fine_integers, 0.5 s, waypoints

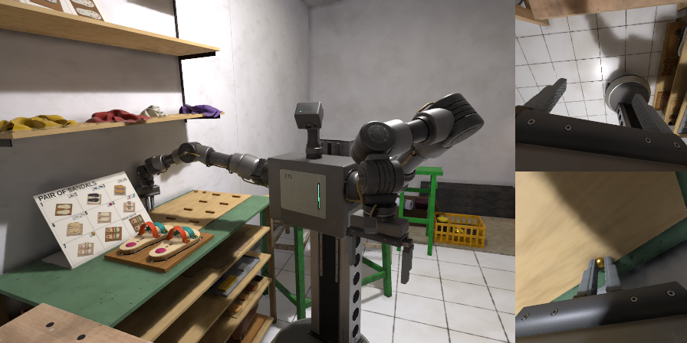R 325 -871 22, 0 0 -100, 100 -8 0, 13. L 456 439 191, 0 0 -100, 0 -100 0, 110. Base. Camera 1094 710 568, -70 -68 -22, -69 72 -5
32515,-87093,2180,23100,21249,12,1280,45600,43916,19097,-31412,-9,3,11000,0,0,0

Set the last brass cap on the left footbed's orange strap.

32833,-81707,5880,25798,17832,32,0,45601,43905,19101,-31414,-11,2,11000,0,1,0
